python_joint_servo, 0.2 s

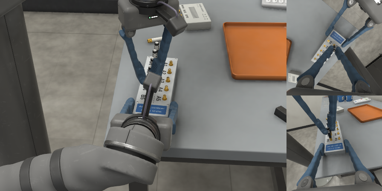R joints 20 24 -24 102 -121 108 -103, 404 -22 24, -28 86 -42, 95 31 0, 69. L joints 115 13 -119 118 -96 70 -149, 384 7 82, 0 0 -100, -70 -72 0, 8. Camera 694 -627 604, -35 69 -63, 90 45 -1
right.servo_j([0.345, 0.411, -0.420, 1.779, -2.112, 1.893, -1.796])
right.gripper.move(0.069)
left.servo_j([2.004, 0.233, -2.083, 2.053, -1.678, 1.218, -2.601])
left.gripper.move(0.008)

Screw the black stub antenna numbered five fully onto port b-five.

right.servo_j([0.346, 0.411, -0.421, 1.779, -2.112, 1.894, -1.798])
right.gripper.move(0.059)
left.gripper.move(0.023)
